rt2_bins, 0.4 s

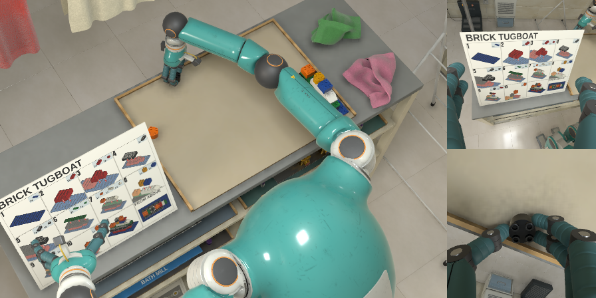R 688 -171 29, 0 1 -100, -36 93 1, 25, tips 0 -22 146, 12 20 148, -12 20 148. L 327 426 380, 73 -37 -58, -38 -92 11, 126, tips 0 75 145, 12 -74 147, -12 -74 147. Base. Camera -225 591 1720, 32 -36 -87, -68 -73 5

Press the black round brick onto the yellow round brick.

0 127 127 137 128 128 128 241 128 149 118 128 112 121 128 112 122 128 128 128 128 128 128 0 128 128 128 128 128 128 128 128 128 128 128 128
